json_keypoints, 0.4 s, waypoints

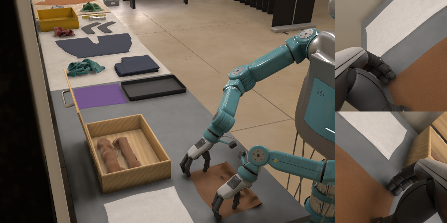R 594 -104 866, 0 0 -100, 100 -1 0, 54, tips 15 12 124, 22 81 125, 4 81 125. L 584 118 865, 0 0 -100, -99 -17 0, 54, tips 15 -12 124, 21 -81 126, 4 -81 125. Base. Camera 1070 892 1736, -30 -82 -48, -94 34 0
{"right": {"points": [593.2, -103.5, 985.6, 556.8, -103.4, 865.5, 630.4, -104.4, 865.7], "thumb": [15.1, 12.4, 124.2], "index": [21.6, 80.5, 125.4], "middle": [4.1, 81.4, 125.1]}, "left": {"points": [583.5, 118.1, 985.1, 547.4, 111.5, 865.0, 620.2, 124.0, 865.2], "thumb": [15.4, -12.1, 124.4], "index": [21.2, -81.1, 125.6], "middle": [3.8, -80.9, 125.3]}, "base": [0.0, 0.0, 0.000]}

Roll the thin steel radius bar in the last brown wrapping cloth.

{"right": {"points": [592.5, -102.9, 983.8, 558.4, -102.3, 863.7, 627.4, -103.4, 863.9], "thumb": [15.1, 17.4, 124.2], "index": [20.6, 78.0, 125.4], "middle": [4.1, 80.4, 125.5]}, "left": {"points": [583.2, 117.6, 982.3, 549.7, 111.5, 862.2, 617.2, 123.3, 862.3], "thumb": [14.9, -17.1, 124.3], "index": [21.2, -77.6, 125.6], "middle": [3.9, -79.5, 124.9]}, "base": [0.0, -0.2, 0.000]}
